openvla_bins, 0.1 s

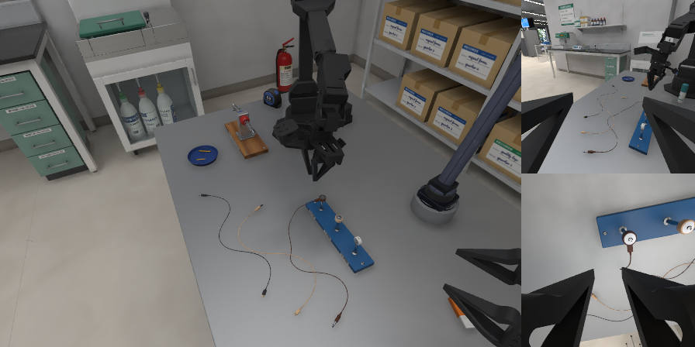R 126 1 743, -11 81 58, 28 59 -76, 26. L 266 134 407, -78 -31 55, 62 -51 59, 66. Camera 626, -6 -73 -68

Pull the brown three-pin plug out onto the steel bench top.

128 136 132 132 118 131 100 128 128 128 128 128 128 255
